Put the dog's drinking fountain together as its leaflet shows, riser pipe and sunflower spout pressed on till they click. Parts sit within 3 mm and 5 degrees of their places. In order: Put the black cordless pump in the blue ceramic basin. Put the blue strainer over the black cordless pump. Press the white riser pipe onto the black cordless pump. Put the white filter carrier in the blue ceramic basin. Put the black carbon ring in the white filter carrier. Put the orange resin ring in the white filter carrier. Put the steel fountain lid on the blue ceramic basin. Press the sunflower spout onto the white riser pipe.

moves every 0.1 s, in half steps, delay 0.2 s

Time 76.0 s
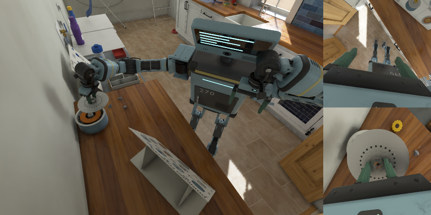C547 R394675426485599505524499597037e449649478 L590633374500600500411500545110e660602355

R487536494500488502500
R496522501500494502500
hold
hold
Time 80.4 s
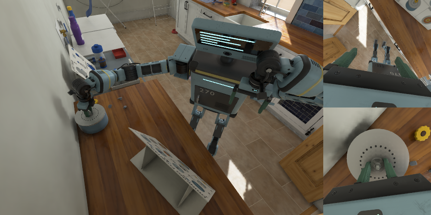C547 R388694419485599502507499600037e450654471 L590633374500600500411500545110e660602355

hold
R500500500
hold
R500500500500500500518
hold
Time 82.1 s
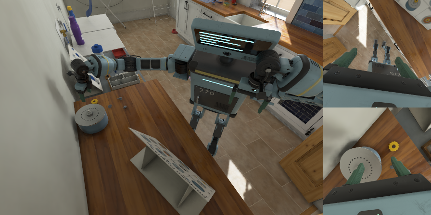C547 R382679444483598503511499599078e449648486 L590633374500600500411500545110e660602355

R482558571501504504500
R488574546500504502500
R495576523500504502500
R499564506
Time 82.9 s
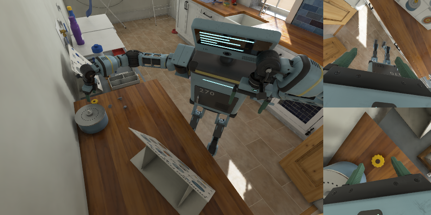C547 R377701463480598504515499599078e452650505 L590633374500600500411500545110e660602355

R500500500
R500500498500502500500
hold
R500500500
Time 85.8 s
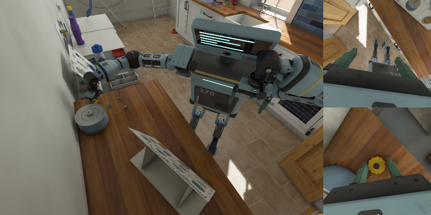C547 R378713463480598504517500599052e452652505 L590633374500600500411500545110e660602355

R500500500500500500490
R500500500500500500490
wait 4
R500480500
R500456502
R500432502
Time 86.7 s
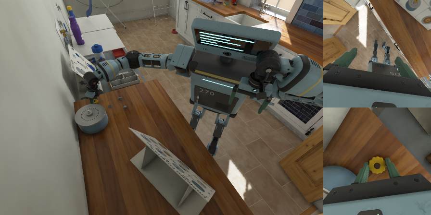C547 R378714463480598504517500599046e452652505 L590633374500600500411500545110e660602355

R500418500
R500406500
R501404496
R505408479
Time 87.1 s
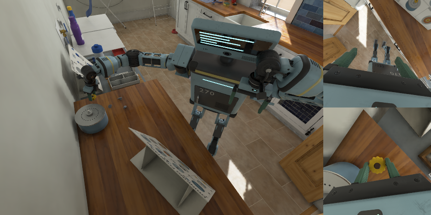C547 R378700463479598504517500599046e452650506 L590633374500600500411500545110e660602355

R509416460
R513438436
R518464415
R519484404
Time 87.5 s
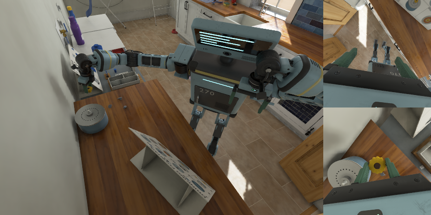C547 R379679459480598503517500599046e450648499 L590633374500600500411500545110e660602355

R520496402
R520500400
R519502404
R517516421
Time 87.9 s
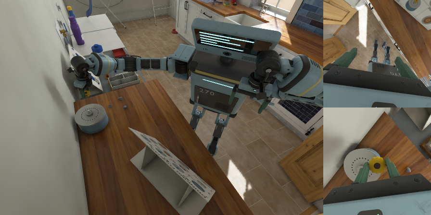C547 R383674438480598504517500599046e449649484 L590633374500600500411500545110e660602355

R514530439
R506536469
R501532492
R500520500
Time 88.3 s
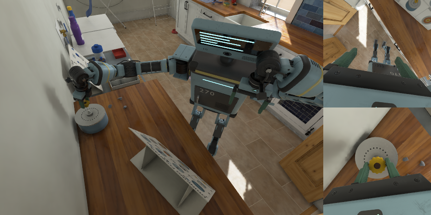C547 R387678421480598504517499599046e449649471 L590633374500600500411500545110e660602355

R500506500500498500500
hold
hold
hold
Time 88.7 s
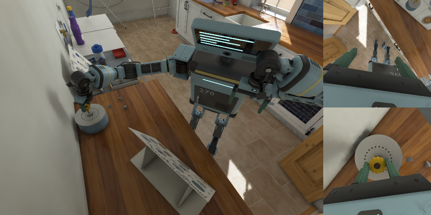C547 R387682420479598504516499599046e449651471 L590633374500600500411500545110e660602355

hold
R502502500
R502508500
R502510500
R502510500
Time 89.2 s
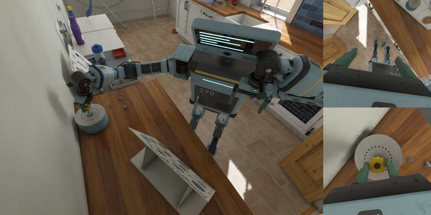C547 R388682419479598504516499599046e449652471 L590633374500600500411500545110e660602355

R500510500
R500512500
R500512500
R500512500
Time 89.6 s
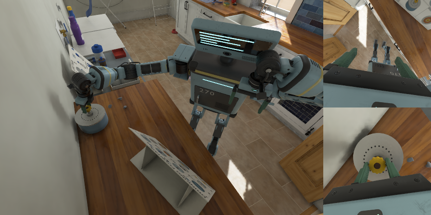C547 R388685420480598504516499599046e449653472 L590633374500600500411500545110e660602355

R500510502
R500512500
R500516500
R500520500
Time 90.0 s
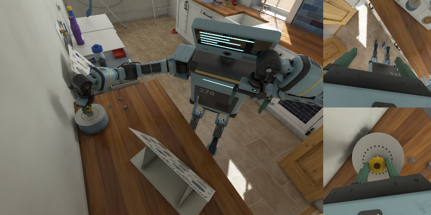C547 R388687420479598504516499599046e449654472 L590633374500600500411500545110e660602355

R498526500
R498530500
R498530498
R496504499500500500500
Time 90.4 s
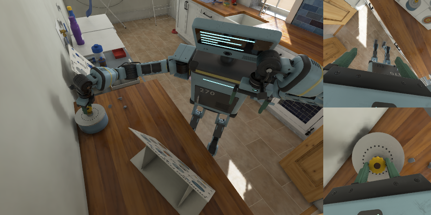C547 R388687420479598503516500599046e449654473 L590633374500600500411500545110e660602355

R496504499502500498500
R498504498500500498500
R500504500
L500500500
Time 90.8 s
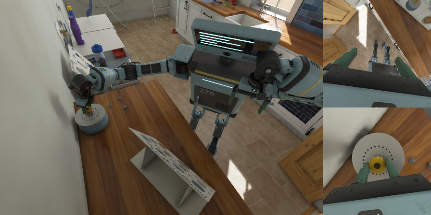C547 R388687420479598504516499599046e449654472 L590633374500600500411500545110e660602355

hold
R500504498500500500518
hold
R500500500
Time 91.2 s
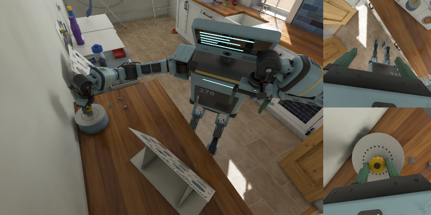C547 R388687420479598504516499599046e449654473 L590633374500600500411500545110e660602355

R500478502
R500458502
R503438508
R507428521
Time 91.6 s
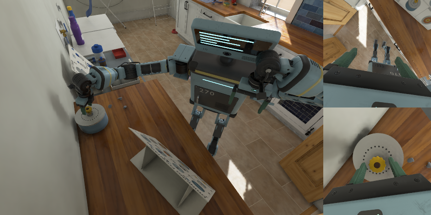C547 R388684420479598504516500599064e449653473 L590633374500600500411500545110e660602355

R515438552
R523456578500500500540
R526468585500500500540
R525472577500500500539
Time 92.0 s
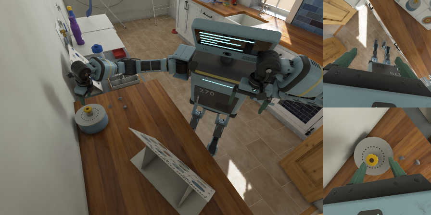C547 R390670428479598504516500599064e449648476 L590633374500600500411500545110e660602355

R518478558
R514484540
R507492521
hold
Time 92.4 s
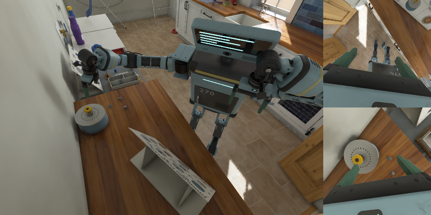C547 R394665442478597503516500599110e449647493 L590633374500600500411500545110e660602355

hold
hold
hold
hold
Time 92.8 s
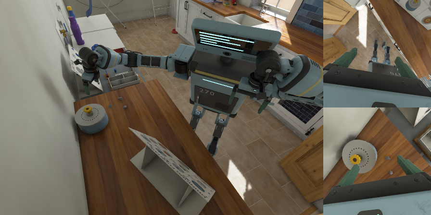C547 R395664444479598504516500599110e450647495 L590633374500600500411500545110e660602355

hold
hold
hold
hold
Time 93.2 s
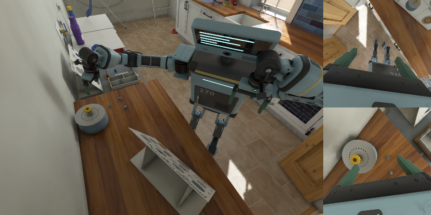C547 R395664444479598504516500599110e450647495 L590633374500600500411500545110e660602355

hold
hold
hold
hold
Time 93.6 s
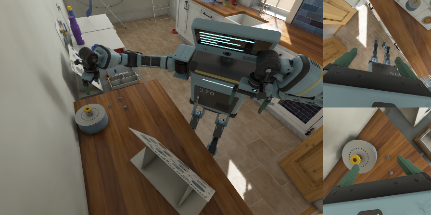C547 R395664444479598504516500599110e450647495 L590633374500600500411500545110e660602355

done
